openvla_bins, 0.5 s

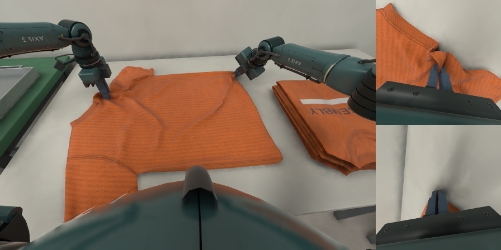R 221 -234 693, -19 3 98, 60 79 9, 4. L -303 -114 582, 1 65 76, -8 -76 64, 7. Base. Head 3 50. Camera 1200, 0 -64 -77

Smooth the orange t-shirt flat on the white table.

128 128 128 128 128 128 2 129 133 133 127 128 128 13 128 128 128 128 128
